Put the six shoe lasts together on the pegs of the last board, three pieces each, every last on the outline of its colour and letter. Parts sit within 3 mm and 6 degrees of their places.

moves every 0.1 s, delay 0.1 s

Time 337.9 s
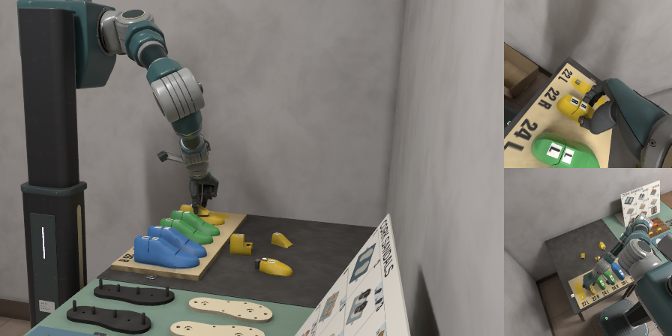C512 R463612620498600500523500597025t515526624i524566625m506566624r490543556l478542551e458520527

hold
hold
hold
hold
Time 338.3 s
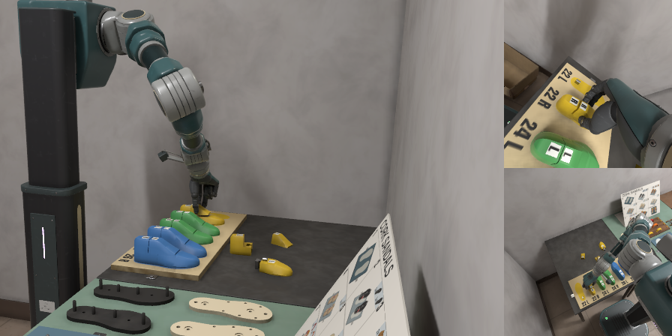C512 R463612620498600500523501597025t515526624i524566625m506566624r490543556l478542551e458519526

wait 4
R500498500500501501500
R500495500
R500495501501500501500
hold
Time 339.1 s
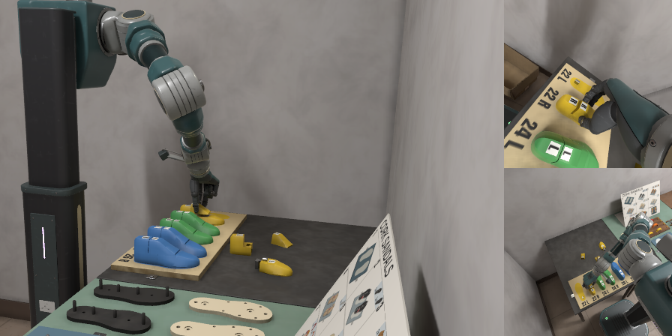C512 R463611620497600500524501597025t515526624i524566625m506566625r490543556l478542551e459518526

R500500501
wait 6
R499500501
R498501501499500499500
R498503501
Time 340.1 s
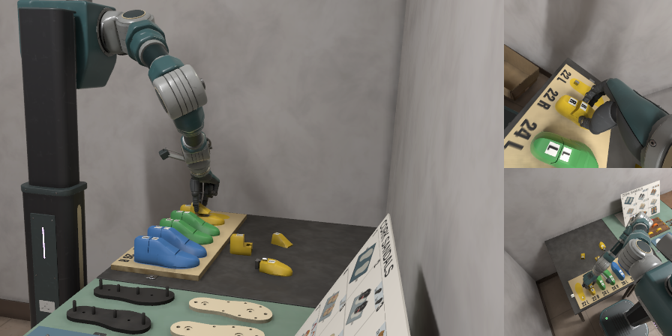C512 R463611620496600501523500597025t515526624i524566625m506566625r490543556l478542551e459518526

R498504501
R499505501
R499506501
R499506502t501520494i499492498m499492498
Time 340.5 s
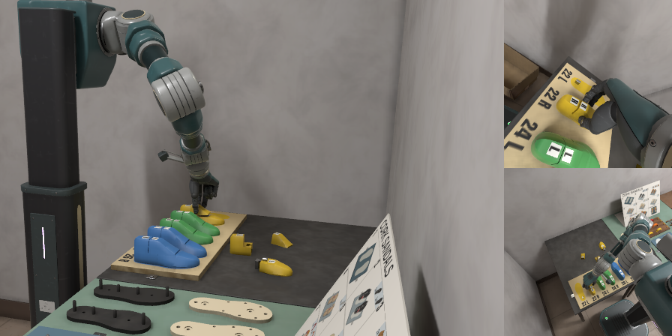C512 R463612620497600500523500597025t515526624i524566625m506566624r490543556l478542551e458519526

R500500501
R500500500
hold
R499501500
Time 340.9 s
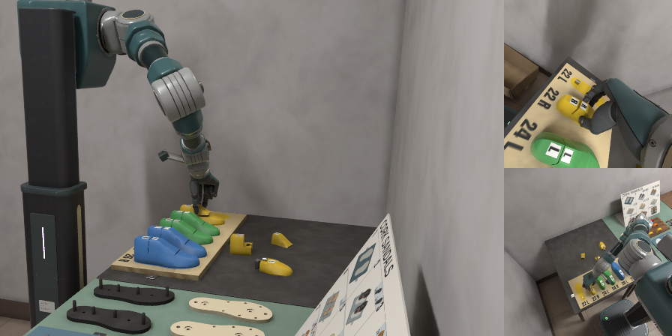C512 R463612620497600500523500597025t515526624i524566625m506566625r490543556l478542551e458519527

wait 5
R499498499501500500500
R500495499
R500496500501500500500
R499498501
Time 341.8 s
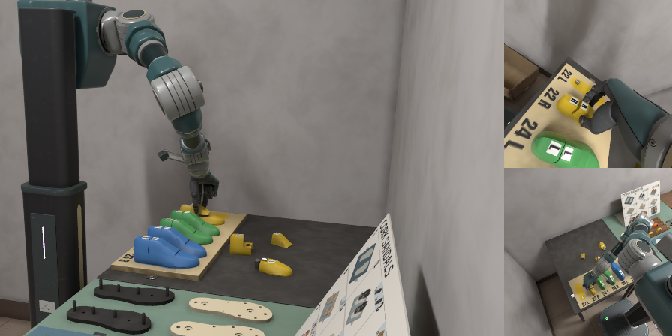C512 R463611619497600501523499597025t515527624i524566625m506567625r490543556l478542551e458518526

hold
hold
hold
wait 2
R499500501500500499500
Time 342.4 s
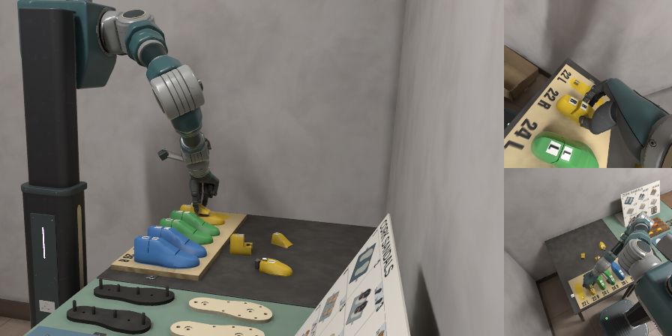C512 R463611619497600502523499597025t515527624i524566625m506567625r490543556l478542551e458518526

R498501501500500498500
R498502502500501498500
R499504501
R499506501500500499500
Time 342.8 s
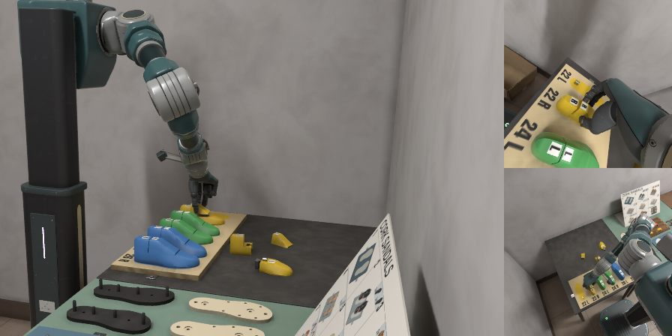C512 R463611620499600502524498597025t515527624i524566625m506567625r490543556l478542551e456519525

R499506501
R499506502
R500500501
R500500500
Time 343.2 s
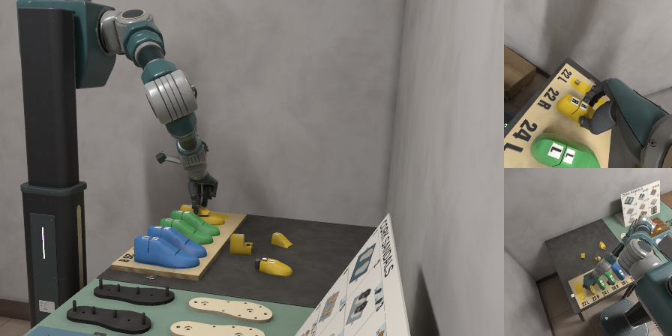C512 R463612620500600502524498597025t515526624i524566625m506566625r490543556l478542551e455521525

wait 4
R499501500
hold
hold
R500498500500500502500
R500495500500500503500
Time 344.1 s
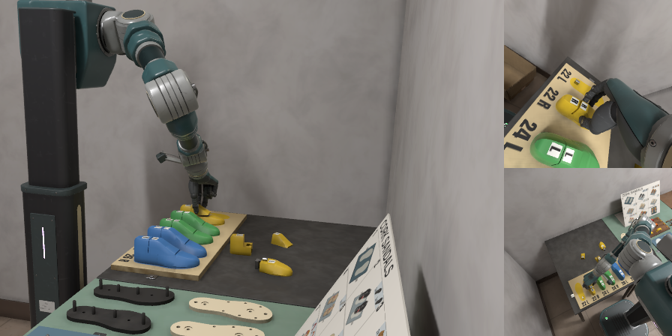C512 R463612620500600502524498597025t515526624i524566625m506567625r490543556l478542551e455520525

hold
R500498501
hold
hold
